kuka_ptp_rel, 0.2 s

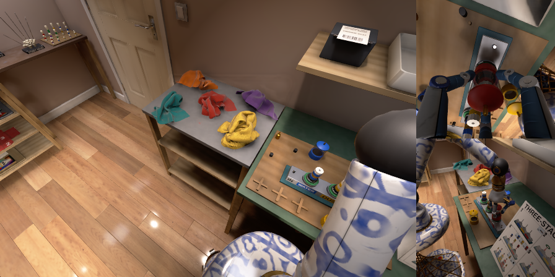R joints -24 33 -58 106 32 59 146, 469 -150 107, 0 0 -100, -97 23 0, 43, tips 0 -30 146, 26 14 146, -26 15 146. Torso joints 463. Base. Camera 4 192 682, 53 34 -78, 54 -84 0

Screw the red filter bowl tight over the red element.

GRIP(47.5)
SET_thumb({thumb_x 0.0, thumb_y -15.0, thumb_z 5.0})
SET_index({index_x 16.6, index_y 8.8, index_z 6.3})
SET_middle({middle_x -16.9, middle_y 12.5, middle_z 7.3})
